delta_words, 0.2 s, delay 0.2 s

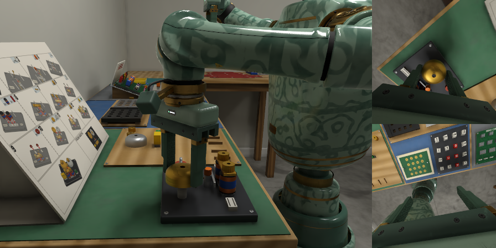R 91 -37 1144, 0 100 0, -6 0 100, 110. L -3 211 457, 0 100 1, -69 -1 73, 57. Base. Camera 266, 0 27 96, 100 -1 0

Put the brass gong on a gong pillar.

R right 0 L down 2 tipaway 0 close 5 B500500500
